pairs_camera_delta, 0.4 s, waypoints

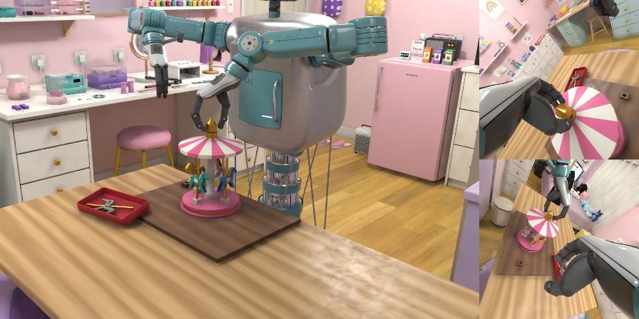R -231 -201 1484, -2 94 33, 20 33 -92, 45, tips 15 17 124, 23 77 126, 7 77 125. L -73 -90 1303, -1 94 33, 94 -10 34, 32, tips 15 -23 124, 24 -71 125, 6 -70 125. Base. Camera 587, 2 -94 -33

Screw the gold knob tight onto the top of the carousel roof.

R: position x=+0 y=+0 z=+0 grip=+1 thumb thumb_x=+0 thumb_y=-1 thumb_z=+0 index index_x=+0 index_y=+1 index_z=-1 middle middle_x=+0 middle_y=+0 middle_z=+0 | L: position x=-2 y=+0 z=-1 rotation rx=+0.9 ry=-45.4 rz=-15.5 grip=-1 thumb thumb_x=+0 thumb_y=+0 thumb_z=+0 index index_x=+0 index_y=+0 index_z=+0 middle middle_x=+0 middle_y=+0 middle_z=+0 | base forward=+0 left=+0 turn_left=+0.0
